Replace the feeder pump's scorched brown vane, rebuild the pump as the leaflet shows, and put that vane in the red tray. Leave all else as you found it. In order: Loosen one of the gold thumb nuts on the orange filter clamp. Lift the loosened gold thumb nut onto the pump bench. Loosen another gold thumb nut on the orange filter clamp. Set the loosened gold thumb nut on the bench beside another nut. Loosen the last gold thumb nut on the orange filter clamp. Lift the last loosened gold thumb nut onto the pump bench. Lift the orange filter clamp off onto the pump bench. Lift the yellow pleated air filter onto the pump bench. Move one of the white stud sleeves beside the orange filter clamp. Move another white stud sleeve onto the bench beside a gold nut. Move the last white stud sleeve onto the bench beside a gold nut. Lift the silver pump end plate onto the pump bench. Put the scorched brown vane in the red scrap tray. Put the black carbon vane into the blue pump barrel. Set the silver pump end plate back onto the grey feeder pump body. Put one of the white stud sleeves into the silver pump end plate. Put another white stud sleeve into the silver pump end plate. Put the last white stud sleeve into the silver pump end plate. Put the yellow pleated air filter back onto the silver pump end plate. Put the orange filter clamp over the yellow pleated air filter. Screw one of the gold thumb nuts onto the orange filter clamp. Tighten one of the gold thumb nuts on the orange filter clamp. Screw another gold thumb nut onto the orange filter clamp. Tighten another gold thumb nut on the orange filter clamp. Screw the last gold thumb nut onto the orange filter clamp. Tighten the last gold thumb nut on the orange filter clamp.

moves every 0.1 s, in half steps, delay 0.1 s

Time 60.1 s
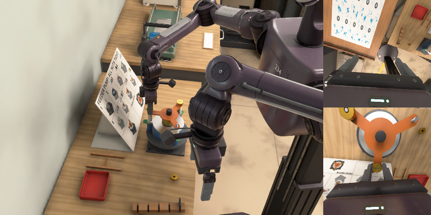C541 R500765549500600500517500401029e554668591 L533676391500600501486499599110e603605365

R503498499500392500500
R503498499500392500500
R503498499500394500500
R502498501500394500500e491486496
R502498501500392500500
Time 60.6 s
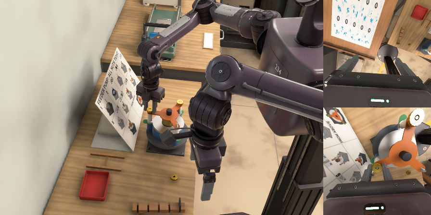C541 R500765549500600500593500464029e554666591 L533676391500600501486499599110e603605365

R502498501500392500500
R503498499500394500500
R503498499500394500500
R502498501500394500500
R502498501500392500500e488486492
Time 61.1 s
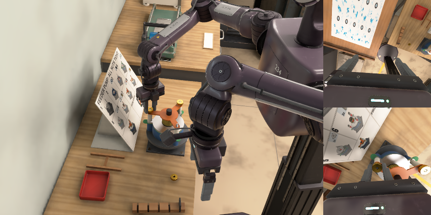C541 R500765549500600500579500562029e552664591 L533676391500600501486499599110e603605365

R502498501500392500500
R502498501500394500500
R502498501500394500500
R502498501500394500500
R502498501500392500500
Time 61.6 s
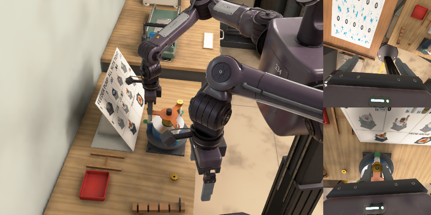C541 R500765549500600500487500599029e551661590 L533676391500600501486499599110e603605365

R502498501500392500500e488484492
R502498501500394500500
R502498501500394500500
R502498501500392500500
R502498501500400500500
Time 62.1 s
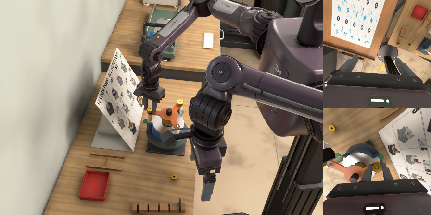C541 R500765549500600500409500540029e550657589 L533676391500600501486499599110e603605365

R502498501500438500500
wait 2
R502498501500500500500
R502498501500500500514
R502498501500500500509
hold
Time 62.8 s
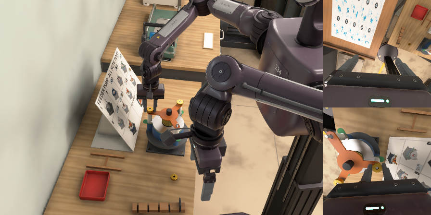C541 R500765549500600500400500493029e549656589 L533676391500600501486499599110e603605365

hold
R503498499500508500500
R503498499500546500500
R503500499500586500500
R503500499500604500500e498508496
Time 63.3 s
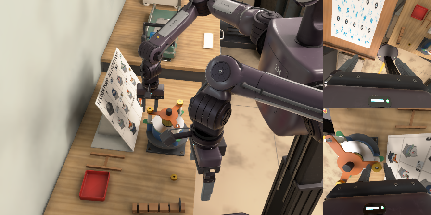C541 R500765549500600500400500509038e550657589 L533676391500600501486499599110e603605365

R504498498500606500500
R503498499500606500500
R503500502500606500500
R503498499500608500500
R503498499500608500500
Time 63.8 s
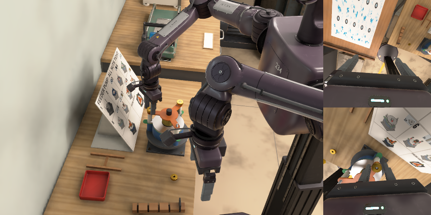C541 R500765549500600500455500589038e551660590 L533676391500600501486499599110e603604365

R503498499500608500500e497508498
R503500499500606500500
R501498498500606500500
R503498499501606498500
R502498501501606498500
